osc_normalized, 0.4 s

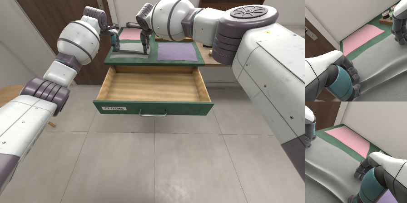R 1050 65 821, 2 1 -100, 100 0 2, 55, tips 21 19 153, 30 95 155, 6 95 155. L 1045 273 818, 3 -1 -100, -100 0 -3, 14, tips 23 -44 149, 30 -76 152, 6 -81 152. Base. Camera 252 1 1223, 62 1 -79, 2 -100 0

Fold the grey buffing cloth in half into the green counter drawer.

[-0.001, 0.003, -0.003, -0.018, 0.056, 0.002, 0.08, 0.002, 0.013, -0.002, 0.000, 0.000, 0.000, 0.000, 0.000, 0.000, 0.009, 0.002, -0.013, -0.003, 0.065, 0.001, 0.12, 0.003, 0.045, 0.003, 0.000, -0.003, -0.001, 0.000, -0.025, 0.009, 0.000, 0.000, 0.000]
